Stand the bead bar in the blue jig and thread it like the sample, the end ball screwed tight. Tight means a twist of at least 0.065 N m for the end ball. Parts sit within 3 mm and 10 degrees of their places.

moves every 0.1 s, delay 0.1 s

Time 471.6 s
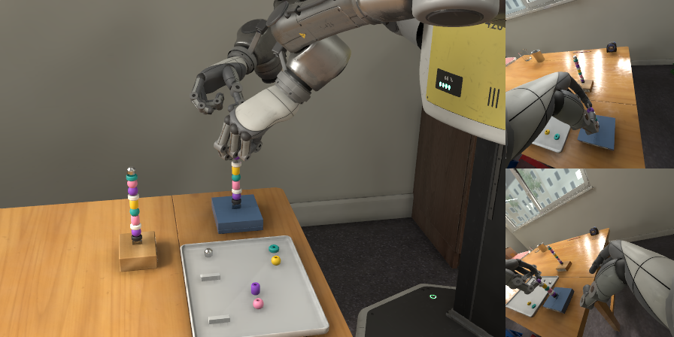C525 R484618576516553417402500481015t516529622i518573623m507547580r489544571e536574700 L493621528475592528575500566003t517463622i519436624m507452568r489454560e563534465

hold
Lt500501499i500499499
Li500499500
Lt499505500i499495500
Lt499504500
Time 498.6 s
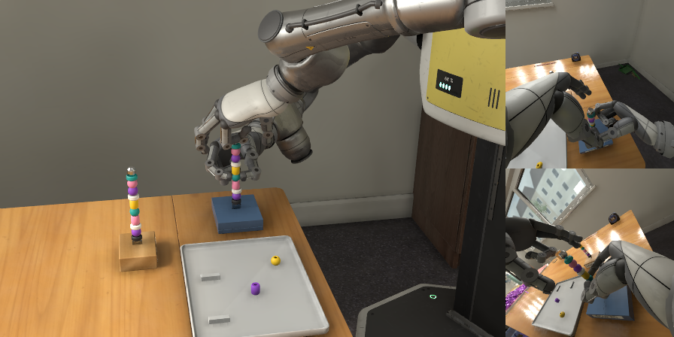C525 R493632527513528405401500487003t517537622i519564623m507549567r489546560e525636663 L493613528489589545595496531086t510500634i525398636m507397636r489457572e572531454

Rt500507498 L501496502490467486500t502489500i500510500m500511500
Rt500507498 L501496501491462483500t502490500i500510500m500511500
Rt500506498i501494498 L501496501493458482500t502490500i500510500m500511500
Rt500506498 L501496501496455482500t502490500i500510500m500511500
Rt500506498 L501497501499453484500t501491500i500511500m500511500
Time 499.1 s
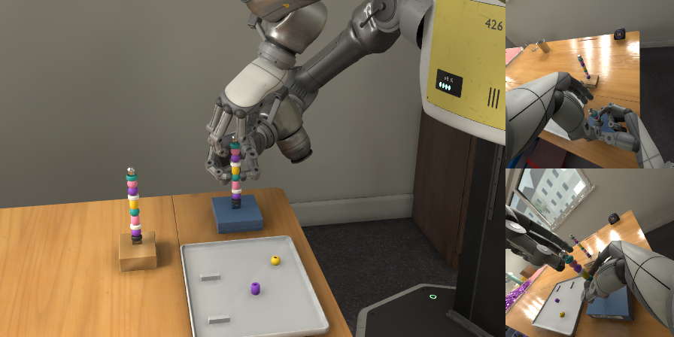C525 R493632527513528405401500487003t517537622i519564624m507549567r489546560e524636663 L493612528492596527561483578057t513486634i525412636m507413636r489457572e563524473

Rt500506497 L501497500502450486500t501491500i500511500m500511500
Rt500506497 L502498500503447490500t501491500i500511499m500511499e483516529
Rt500506498 L503499500504445493500t502491500m500506499
Rt500506498 L503499501503444496500t501491500i500506500m500506500
Rt499506498 L502499501501443498500t501497500i500504500m500504500
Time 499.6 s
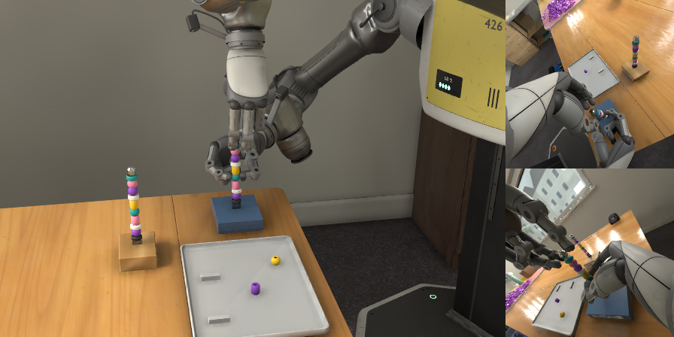C525 R493632527513528405401500487003t518537621i519564624m507549567r489546560e524636663 L493611528490597524473474593027t515472634i525429635m507429635r489457572e554530489

Rt499506498 L502499501500443499500t500497500i500504500
Rt499506498 L502499502500443500500t500498499i500502499r500500499
Rt499506498 L502500502500443501500t500501500i501500500r500500499
Rt499506498 L502500502500443500500t500501500i500499500r500500499e498512494
Rt499506498 L502500502500442500500t500497499i500501500m500502499
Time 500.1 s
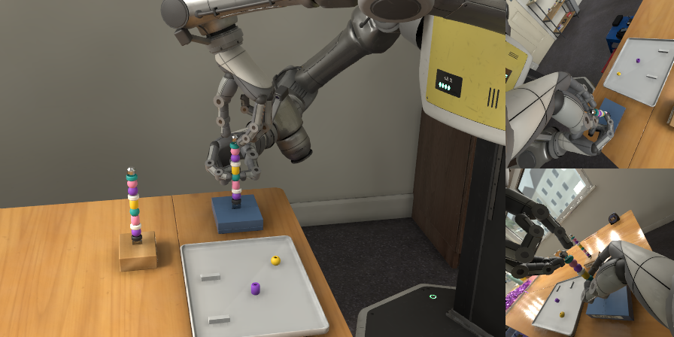C525 R493632527513528405401500487003t518537621i519564624m507549567r489546560e524636663 L493611529474597503405474515018t516467634i526433635m507433635r489457571e550539490

Rt499506498 L500499501500442500500t501491498i499504499m500504499r500500497
Rt499506498 L500499501501443501500t501490498m500504499
Rt499506498i501493497 L500499500501443501500t500493498r500500497
Rt499506498 L500499500500442501500t499505502i500497501m500497501r500500499
Rt499506498 L499499500500442501500t499507502r500500504e513487478
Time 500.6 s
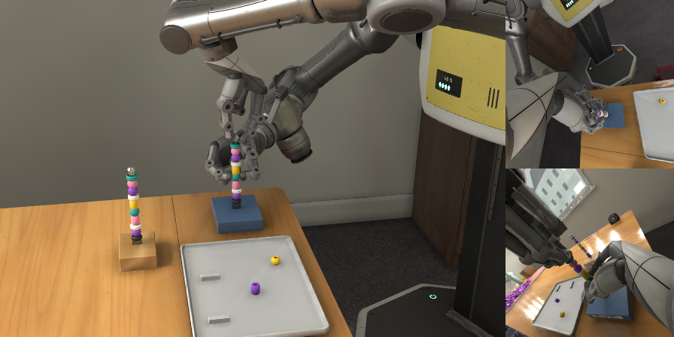C525 R493632527513528405401500487003t517537621i519564624m507549567r489546560e524636663 L492611528482597481430474433008t517460633i525436634m507436634r489457568e553540482

Rt499506498 L499499500501442501500t499507502i501497501m500496501r500500504
Rt499506498 L499499500501443501500t500502501i501499501m500499501
Rt499506498 L499499499501443501500
Rt499506498 L500498499500445501500t500499500i500501500m500501500
Rt499506498 L500498498500453502500
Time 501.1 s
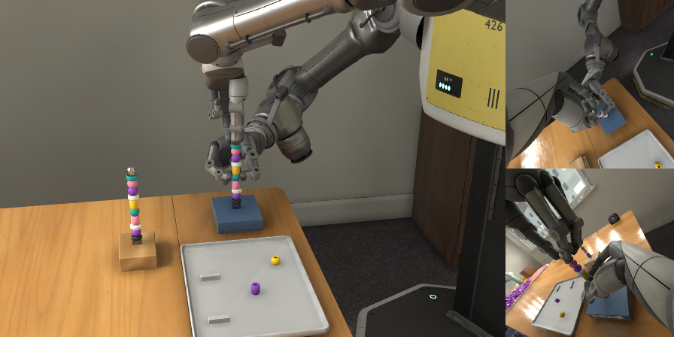C525 R493632527513528405401500487003t517537621i519564624m507549567r489546560e524636663 L492611528508596475522473406018t516466635i526432636m507433636r489457571e560530474

Rt499506499 L500499498500465502500
Rt499506499 L501499498500482501500
Rt499506498
Rt499507498
Rt499507498 L501499500500500501500
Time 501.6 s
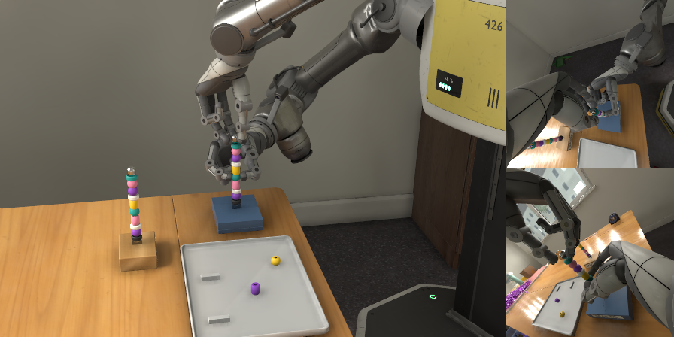C525 R493632527513528405401500487004t517536622i519564624m507549567r489546560e524636663 L492611528519596482566474429017t516466635i526433636m507433635r489457571e564519477

Rt499507498
Rt499507498 L502499500
Rt499506498
Rt499506498
Rt499507498
Rt499507498 Lt501497500i500503500m500503500
Rt499506498 Lt501494500i500506500m500505500
